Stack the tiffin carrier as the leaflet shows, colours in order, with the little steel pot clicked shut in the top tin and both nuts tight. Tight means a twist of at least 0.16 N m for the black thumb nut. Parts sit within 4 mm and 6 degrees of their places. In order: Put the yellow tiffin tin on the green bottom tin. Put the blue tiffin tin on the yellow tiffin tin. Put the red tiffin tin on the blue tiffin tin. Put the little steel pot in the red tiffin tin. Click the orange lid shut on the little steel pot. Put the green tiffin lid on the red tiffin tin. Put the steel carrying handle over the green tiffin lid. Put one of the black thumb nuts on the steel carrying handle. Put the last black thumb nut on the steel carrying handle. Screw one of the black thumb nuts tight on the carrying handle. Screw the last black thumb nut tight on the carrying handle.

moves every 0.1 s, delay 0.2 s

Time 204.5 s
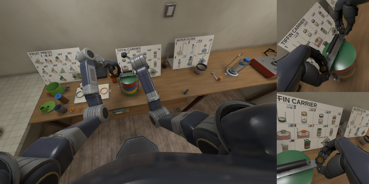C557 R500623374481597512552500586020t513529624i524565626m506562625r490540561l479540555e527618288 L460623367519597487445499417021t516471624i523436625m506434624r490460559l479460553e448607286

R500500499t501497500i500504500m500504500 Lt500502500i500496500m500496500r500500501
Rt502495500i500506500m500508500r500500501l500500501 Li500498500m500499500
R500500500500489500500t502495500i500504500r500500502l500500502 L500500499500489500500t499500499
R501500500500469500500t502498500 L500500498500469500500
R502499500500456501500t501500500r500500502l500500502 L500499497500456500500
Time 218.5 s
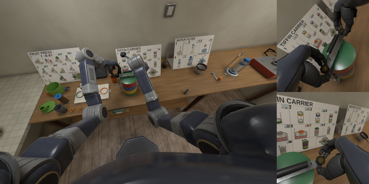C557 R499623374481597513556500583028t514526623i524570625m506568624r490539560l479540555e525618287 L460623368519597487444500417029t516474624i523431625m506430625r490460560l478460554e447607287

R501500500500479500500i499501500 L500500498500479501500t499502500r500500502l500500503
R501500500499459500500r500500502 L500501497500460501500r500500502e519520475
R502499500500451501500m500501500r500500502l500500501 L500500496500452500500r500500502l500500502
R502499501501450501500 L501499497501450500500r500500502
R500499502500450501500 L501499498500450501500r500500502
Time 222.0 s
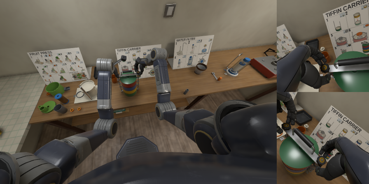C557 R499624374482597487445501584034t515522624i524571625m506571626r491540565l479539559e535617295 L459623368519597512556500417033t515477624i524429625m506429625r490460565l478461559e459616273

Rt500502500i500499500m500499500 L501499498500490501500t500489500i500511500m500511500
Rt501506498i500498499m500498498r499501499l500500499 Lt500498500i500501500m500501500r500499500
R499499497500503500500t501511496i499496498m499497497r500500497l501500498 L499500498500503500500t501494498i499500499m500501498r500499499l501500499
R500499498500521500500t501514496i499494498m499494497r500500497l501501497 L499500499500521500500t501489496i499503498m500504497r500500497l501500497
R501499498500540500500t502512497i499495499m500495498r500500497 L498499500499541500500t501488496i499505498m500505497r500500497
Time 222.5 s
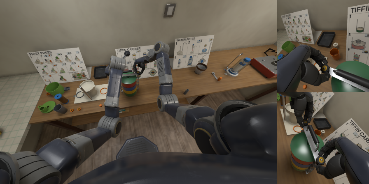C557 R499624374486597482420500560023t515528624i524566625m506566625r490540565l479539559e537610303 L460623367513597518580500441023t515472625i524435626m506434626r490460565l478461559e465614274

R500499497500548500500r500500497l501500497 L498499500500549500500t500488497i499507498m500507498r500500497l501500497
R499499497500550500500i499495499m500495499r500500497l500500498 L498499501501550500500r500500497l501499498e484499507
R500499497500550500500i499494499m500494499r500500497l500500498 L499499502501550500500l501499498
R500499497500550499500t502512497r500500497l500500498 L500499502500550500500r500500497l500500498
R499499498500550499500 L500499501500550500500
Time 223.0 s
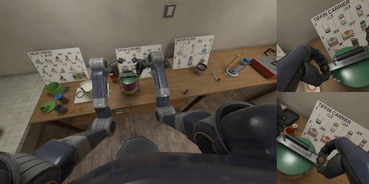C557 R499624374477597499496500600021t514530624i523565625m506565625r491540560l479540554e533620289 L459624368522598501504500400020t516471624i523435625m506435625r490460561l479460555e455615276

R499499498500546500500t501509498i499496499m500496499l500501499 L500498501500546499500t500490497i500504499m500504498l500500499
R499499498500529500500t501504499i500499499m500499499r500500501l500500501 L500498500500528499500t500497500i500501500m500502500r500500501
Rt501500500i500501500m500501500 L501498499501510500500t500501500i500499500m500499500l501500501
Rt501498500i500503500m500502500 Lt500502500i500498500m500498500
R501499498499500500500t501497500i500504500m500503500 Lt499503500i500497500m500496500
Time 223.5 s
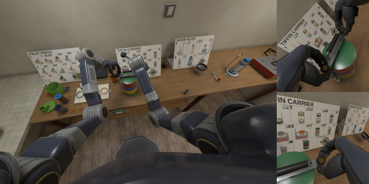C557 R499624374481597513556500583023t514528624i524566625m507566625r491540559l479540554e526618287 L460623368518598487444500417022t517472625i524434625m506435625r490460559l479460554e448607287

Rt501497500i500504500m500504500 Lt500503500i500496500m500496500
Rt500497500r500500501l500500501 Lt500504500i500498500r500500501l500500501
Rm500502500r500500502l500500503 Lt499503500i500499500m500498500r500500503l500500503
Rt500498500i500501500m500501500l500500503 Li500499500r500499503l500500503
R501499500500488499500m500501500r500500502l500500503 L500500499500488500500m500499500r499499503l500500503
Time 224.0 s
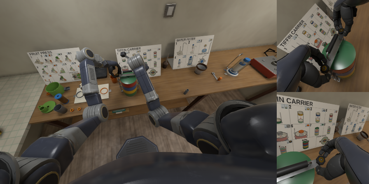C557 R499623374481597512557501582031t514524624i524570625m507570625r491540560l479539555e526618288 L459623368518598488444500417031t516477624i524430625m506430625r491460561l479461555e448607287

R501500503500468499500r500500502 L499501499500468499500r500500502
R501500503500455500500l500500502 L500501498500455499500i500499500r500500502l500500502
R501499502500451501500r500500502 L501499497500451500500r500500502
R501499501500450501500 L501499497500450500500e522510481
R500499502501450501500r499500502l501500501 L501500498500450500500
